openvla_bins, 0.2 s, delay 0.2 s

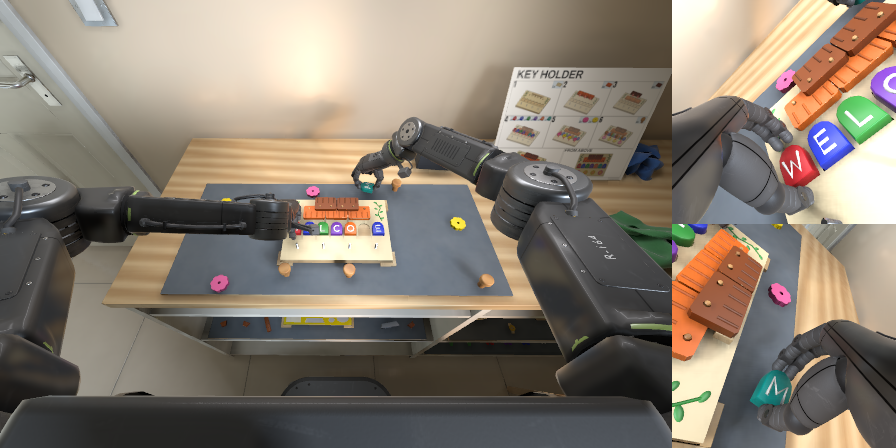R 89 -112 730, 0 58 81, -96 -24 17, 31, tips 13 16 104, 20 60 105, 6 60 105, -8 34 53, -17 33 48. L -106 6 645, -1 54 84, -1 84 -54, 45, tips 13 -10 104, 20 -68 105, 6 -68 106, -8 -34 50, -18 -34 46. Base. Head 0 54. Camera 565, 0 -59 -81

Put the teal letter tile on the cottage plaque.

126 135 116 129 145 151 51 128 128 128 128 128 128 128 128 128 128 128 128 128 128 128 99 117 135 121 149 161 142 128 127 128 128 128 128 128 128 128 128 128 129 128 128 128 128 128 128 128 128
